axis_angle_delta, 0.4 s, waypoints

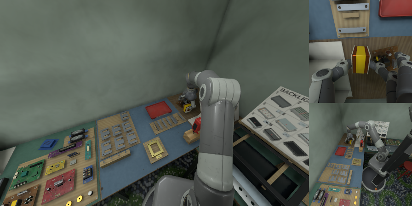R 725 8 99, 8 -12 -99, 85 52 1, 40, tips 0 -33 175, 30 99 175, 0 30 177, -30 99 175. Base. Camera 22 173 734, 72 14 -68, 20 -98 0

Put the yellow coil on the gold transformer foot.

position: -11.4 8.2 0.8; rotation: 0.01 0.02 -1.00 26.2; gripper: 2.5; thumb: 0.0 2.7 -0.9; index: 0.0 0.0 0.0; middle: 0.0 -3.9 -1.7; ring: 0.0 0.0 0.0
base: 0.0 0.0 0.0
